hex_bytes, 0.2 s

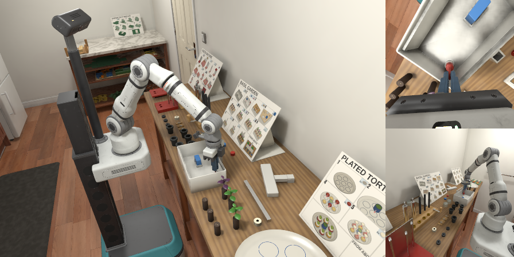R 21 828 1035, 0 100 0, 52 0 86, 5. Base. Camera 920, -5 51 86, 100 10 0

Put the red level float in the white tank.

7FE801824800800800DB4800800800
